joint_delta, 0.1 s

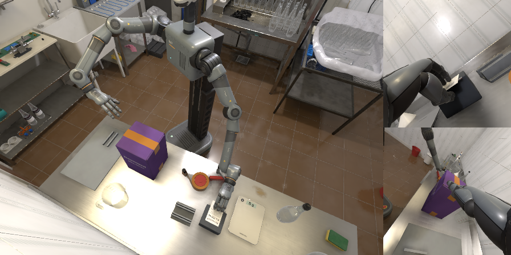R joints 101 35 -126 57 2 66 75, 617 -2 340, -3 9 -100, -28 95 10, 27, tips 58 103 74, 33 140 100, 6 153 102, -22 144 97. L joints -8 51 -15 44 52 39 16, 409 753 78, 66 33 -67, -60 -29 -74, 27, tips 17 -25 123, 25 -68 125, 6 -68 125, -15 -69 121. Torso joints 818. Base. Camera 706 819 1195, -38 -42 -83, -79 62 4

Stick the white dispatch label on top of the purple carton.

R500500500500500500500499t499500500i500503496m500500500r500501499 L500500500500500500500491t500496500i499505500m500505500r500504500
